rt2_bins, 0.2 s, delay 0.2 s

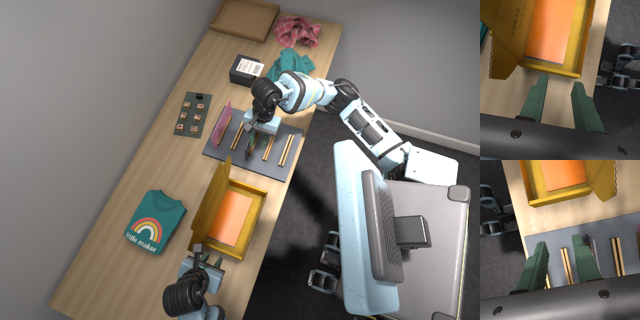R 560 -197 250, 0 33 -94, 100 0 0, 30. L 553 203 244, 0 -49 -87, -100 0 0, 30. Base. Camera 412 214 1126, 19 -35 -92, -93 -37 -5

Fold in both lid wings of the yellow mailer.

0 128 128 128 128 128 128 185 128 128 128 128 128 128 185 123 137 129
